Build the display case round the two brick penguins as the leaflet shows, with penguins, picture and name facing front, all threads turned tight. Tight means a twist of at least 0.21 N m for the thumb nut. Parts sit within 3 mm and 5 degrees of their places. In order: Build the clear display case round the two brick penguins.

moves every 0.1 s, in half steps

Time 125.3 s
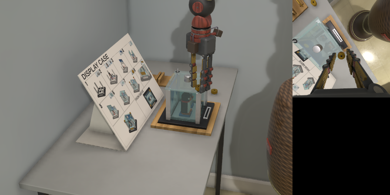C528 R543656564501600500573499431038e601505537

R501498498500386500500
R501498498500386500500
R503498499500386500500
R503496499500388500500
R503496499500388500500
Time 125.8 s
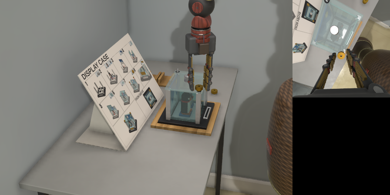C528 R543656564501600500596499527038e601505536

R502496501500388500500
R502498501500396500479
R502498501500432500500
hold
hold
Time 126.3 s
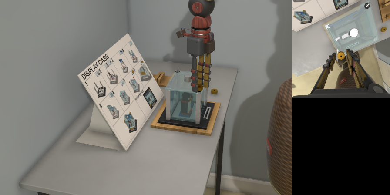C528 R543656564501600500564499577035e601505536

R503496499499500502500
hold
R502498501500500500500
hold
hold
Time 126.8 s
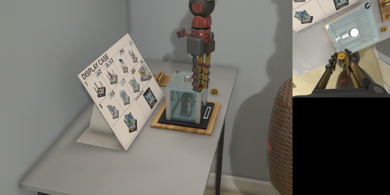C528 R543656564500600500564500577025e601504536

R503498499500546500500
R503498499500592500500
R503498499500612500500
R503498499500612500500
R503498499500612500500
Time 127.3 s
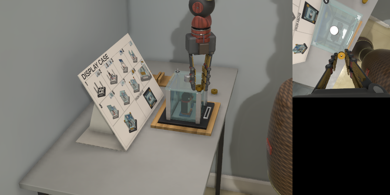C528 R543656564501600500600499505025e601504536

R503498499500614500500
R503498499500614500500
R503498499500614500500
R501498498500614500500
R501498498500614500500
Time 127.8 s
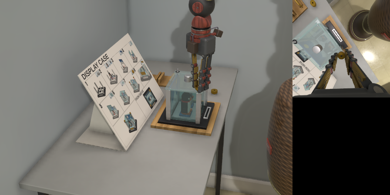C528 R543656564501600500555500417025e601505537

R501498498500612500500
R501498498499612502500
R501498498499614502500
R501498498500614500500
R499498497500614500500
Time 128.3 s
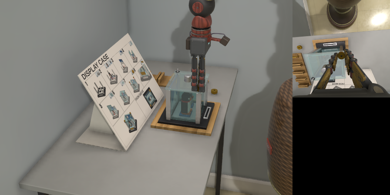C528 R543656564501600500458500409025e601505537

R499498497502614501500
R500498500502614501500
R500498500502614501500
R500498500499612502500
R500498500501612503500
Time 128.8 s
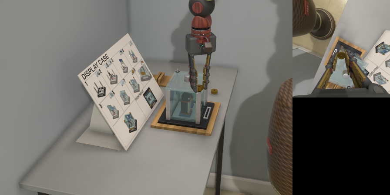C528 R543657564501600500401501490025e601505537

R500498500502614501500
R500498500500614500500
R499498502499614502500
R501498503500614500500
R501498503502614501500
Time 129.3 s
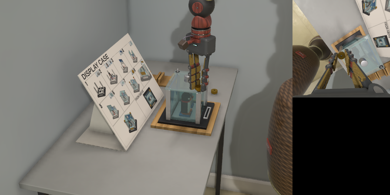C528 R543657563501600499440501580025e601505537

R502498501502612501500
R502498501502612501500
R502498501500606500513
R502498501500568500500
R502496501502526501500
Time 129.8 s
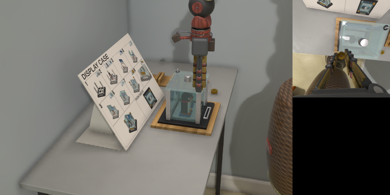C528 R543657564501600499517500599025e601505537

hold
hold
R502496501500500500500
hold
hold
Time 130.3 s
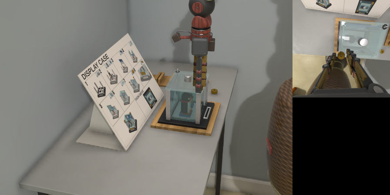C528 R543657564501600500518500598038e601505537

R503498499
hold
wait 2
R502498501500454500500
R502498501500408500500
R502496501500388500500
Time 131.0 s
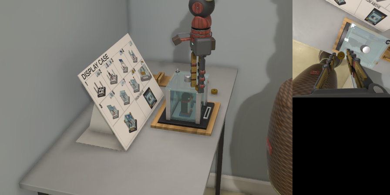C528 R543657564501600500476500597038e601505537

R503496499500388500500
R503496499500388500500
R503498499500386500500
R502498501500386500500
R502498501500388500500
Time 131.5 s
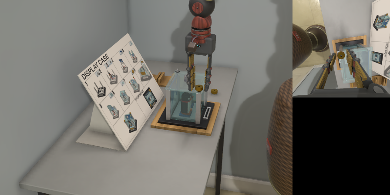C528 R543657564501600500404501529038e601505536

R502496501500388500500
R503496499500386500500
R503498499500386500500
R503498499500388500500
R502498501500388500500
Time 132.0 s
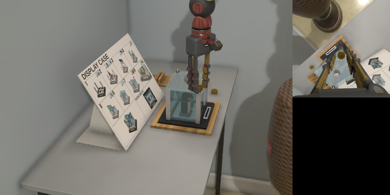C528 R543657564500600500425500434038e601505536

R502496501500386500500
R502496501500386500500
R501496498500388500500
R501498498500388500500
R503498499500386500500
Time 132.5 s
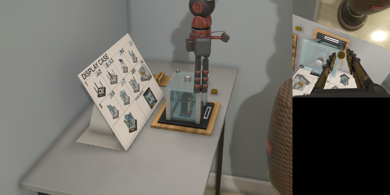C528 R543657564500600500519500402038e601504537

R502498501500386500500
R502496501500388500500
R503496499500388500500
R503498499500386500500
R503498499500386500500
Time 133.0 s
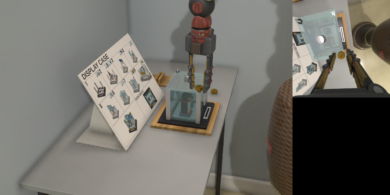C528 R543657564501600500594499465038e601505537

R502498501500388500500
R502496501500388500500
R503496499500388500500
R501496498500388500500
R503498499499394502479
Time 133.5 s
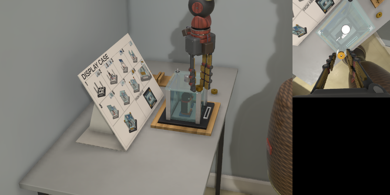C528 R543656564501600500579499562038e601505537

R502498501499432502500
R503498499500474500500
hold
hold
R502496501
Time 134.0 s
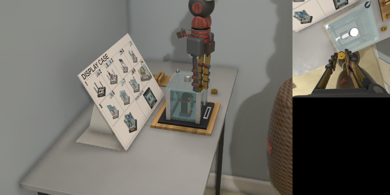C528 R543657564501600500564500576025e601505537

hold
hold
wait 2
R502496501500546500500
R502496501500590500500
R502496501500612500500
